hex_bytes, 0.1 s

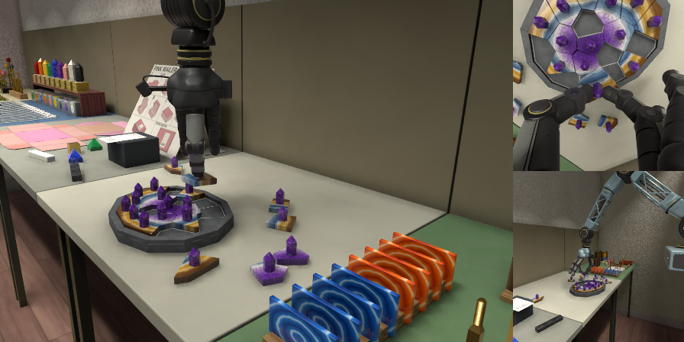R -109 203 737, -1 100 4, -9 -4 100, 10, tips 0 -18 175, 30 98 175, 0 14 177, -30 98 175. Base. Camera 1171, 0 29 96, 100 -1 0

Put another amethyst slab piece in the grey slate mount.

7CB7ED8928007EC935FFF800800800800800800800800800800800800800800800
